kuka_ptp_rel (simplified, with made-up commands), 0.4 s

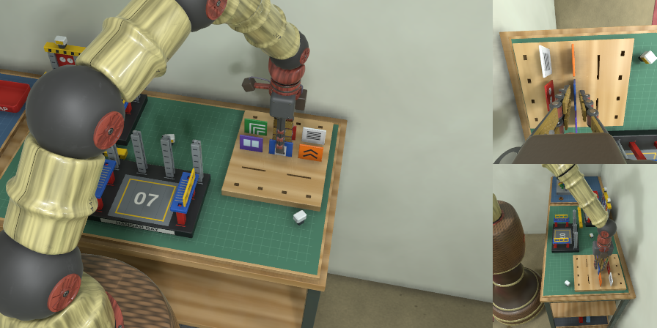R joints 25 36 29 74 1 39 67, 647 -274 77, 0 0 -100, -100 4 0, 18. Torso joints 288. Base. Camera -284 -338 1094, 64 10 -76, 16 -99 1

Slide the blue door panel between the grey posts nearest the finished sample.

PTP_REL {A1 0.02, A2 0.21, A3 -0.08, A4 -0.20, A5 -0.01, A6 0.20, A7 0.51}
GRIP(0.0)
